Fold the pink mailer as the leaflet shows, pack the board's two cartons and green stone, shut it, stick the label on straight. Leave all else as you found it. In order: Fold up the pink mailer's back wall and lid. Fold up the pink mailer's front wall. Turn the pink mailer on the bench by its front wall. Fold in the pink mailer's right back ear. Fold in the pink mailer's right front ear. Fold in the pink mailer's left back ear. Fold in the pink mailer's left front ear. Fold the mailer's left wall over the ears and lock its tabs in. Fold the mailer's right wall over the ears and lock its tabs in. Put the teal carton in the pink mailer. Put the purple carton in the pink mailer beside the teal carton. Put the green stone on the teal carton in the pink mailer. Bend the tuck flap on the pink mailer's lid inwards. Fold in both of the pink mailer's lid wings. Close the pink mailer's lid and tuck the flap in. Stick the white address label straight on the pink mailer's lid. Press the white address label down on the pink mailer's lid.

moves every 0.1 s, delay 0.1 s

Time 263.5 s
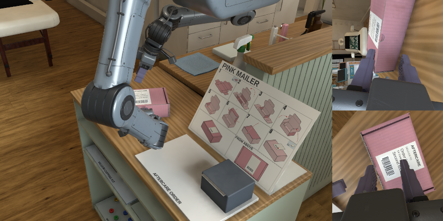C535 R474656536461591511506490599040e573598564 L481681505487535593505594466040e469597397

hold
hold
hold
hold
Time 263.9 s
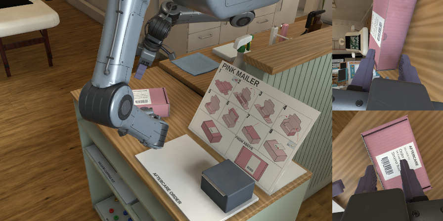C535 R474654536461591511506490599040e572599563 L481680504487534593505594466040e469597396

hold
hold
R500500499
hold
R500500500
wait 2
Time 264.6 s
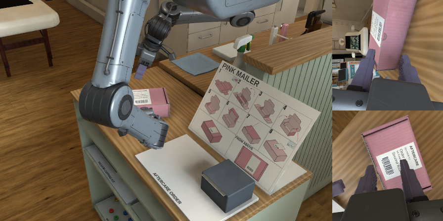C535 R474654536461591511506490599040e572599563 L481680504487534593505594466040e469597396

hold
hold
hold
hold
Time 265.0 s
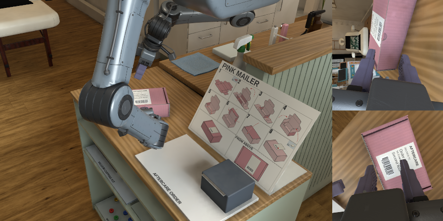C535 R474654536461591511506490599040e572599563 L481680504487534593505594466040e469597396

hold
hold
hold
hold
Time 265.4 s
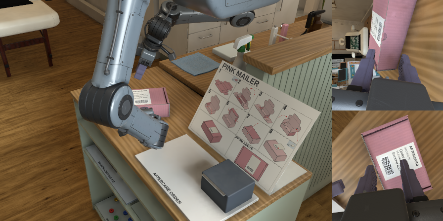C535 R474654536461591511506490599040e572599563 L481680504487534593505594466040e469597396

done
